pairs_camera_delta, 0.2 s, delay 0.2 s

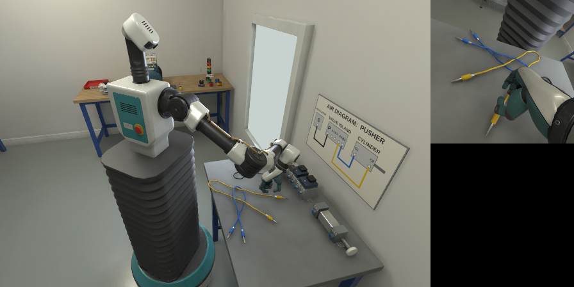R 279 249 1133, 12 95 30, -99 9 9, 10, tips 17 29 106, 17 65 108, 6 43 74, -10 40 66, -21 39 59. Base. Camera 892, -1 -83 -55

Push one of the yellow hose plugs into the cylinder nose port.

position x=-16 y=+20 z=-22 rotation rx=-3.2 ry=-15.1 rz=-8.8 grip=-1 thumb thumb_x=+0 thumb_y=+0 thumb_z=+0 index index_x=+0 index_y=+0 index_z=+0 middle middle_x=+0 middle_y=+0 middle_z=+0 ring ring_x=+0 ring_y=+0 ring_z=-1 little little_x=+0 little_y=+0 little_z=+0 | base forward=+0 left=+0 turn_left=+0.0
